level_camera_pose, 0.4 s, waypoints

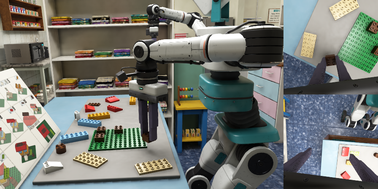R 69 142 1452, 0 100 0, -3 0 -100, 128. L 13 311 711, 1 100 0, -63 1 78, 31. Base. Camera 1222, -1 25 97, 100 3 0
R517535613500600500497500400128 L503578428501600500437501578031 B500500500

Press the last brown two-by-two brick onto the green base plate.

L487578440500600500470500595000
